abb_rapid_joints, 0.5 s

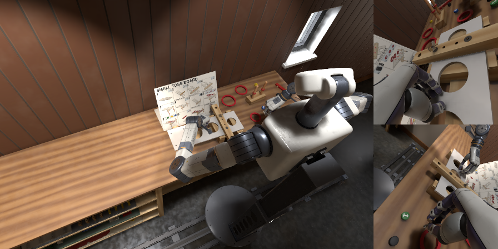R joints 14 67 -44 104 -82 55 105, 370 -290 150, 0 0 -100, 3 100 0, 2, tips 14 36 124, 24 52 126, 5 54 125, -10 43 56, -22 42 51. L joints 19 35 -46 90 61 -42 -35, 481 112 80, 6 -9 -99, -50 86 -11, 14, tips 15 -32 124, 21 -61 126, 4 -61 125, -13 -62 122, -27 -64 109. Torso joints 900. Base. Camera -200 616 1362, 48 -27 -84, -40 -91 6
T_ROB_R: MoveAbsJ [14.0,67.2,-43.8,104.1,-82.1,54.6,104.7], vmax, fine, tool0;
T_ROB_R: g_MoveTo 1.6;
T_ROB_R: Set_thumb [14.5,36.3,124.0];
T_ROB_R: Set_index [23.8,51.8,125.7];
T_ROB_R: Set_middle [5.1,54.1,124.6];
T_ROB_R: Set_ring [-10.2,43.4,55.7];
T_ROB_R: Set_little [-22.0,41.7,50.9];
T_ROB_L: MoveAbsJ [18.7,34.6,-46.3,90.0,60.8,-42.0,-35.0], vmax, fine, tool0;
T_ROB_L: g_MoveTo 13.8;
T_ROB_L: Set_thumb [15.0,-32.2,123.9];
T_ROB_L: Set_index [21.1,-60.9,125.9];
T_ROB_L: Set_middle [4.4,-61.0,125.1];
T_ROB_L: Set_ring [-12.7,-61.8,121.9];
T_ROB_L: Set_little [-27.2,-63.9,109.4];
Set_torso [899.5];
Set_base [0.0,0.0,0.0];

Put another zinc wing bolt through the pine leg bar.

T_ROB_R: MoveAbsJ [36.1,38.5,-58.4,93.5,-92.6,85.9,88.2], vmax, fine, tool0;
T_ROB_R: g_MoveTo 0.0;
T_ROB_R: Set_thumb [17.5,57.3,116.0];
T_ROB_R: Set_index [21.0,41.0,121.3];
T_ROB_R: Set_middle [5.3,45.9,120.5];
T_ROB_R: Set_ring [-10.1,43.0,55.6];
T_ROB_R: Set_little [-21.3,40.9,51.4];
T_ROB_L: MoveAbsJ [18.5,34.2,-46.6,88.5,61.9,-41.1,-36.7], vmax, fine, tool0;
T_ROB_L: g_MoveTo 18.2;
T_ROB_L: Set_thumb [14.0,-27.7,124.8];
T_ROB_L: Set_index [21.1,-61.1,125.3];
T_ROB_L: Set_middle [4.4,-60.8,124.4];
T_ROB_L: Set_little [-27.0,-63.8,109.4];
